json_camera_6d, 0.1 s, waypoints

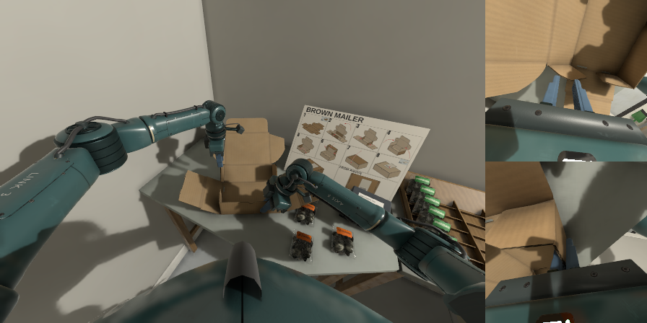R 76 169 584, -40 68 61, 3 68 -73, 3. L -89 -1 645, 1 73 68, 3 68 -73, 26. Base. Head 0 43. Camera 558, 0 -73 -68
{"right": {"position": [0.076, 0.169, 0.584], "rotation": [0.914, 0.278, 0.295, 0.029, 0.680, -0.732], "gripper": 0.003}, "left": {"position": [-0.089, -0.001, 0.645], "rotation": [0.999, -0.032, 0.016, 0.033, 0.683, -0.730], "gripper": 0.026}, "base": [0.000, 0.000, 0.000], "head": [-0.001, 0.750]}

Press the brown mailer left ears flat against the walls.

{"right": {"position": [0.077, 0.170, 0.585], "rotation": [0.915, 0.277, 0.294, 0.030, 0.679, -0.734], "gripper": 0.000}, "left": {"position": [-0.088, 0.011, 0.652], "rotation": [0.999, -0.036, 0.015, 0.035, 0.677, -0.735], "gripper": 0.026}, "base": [0.000, 0.000, 0.001], "head": [-0.002, 0.744]}
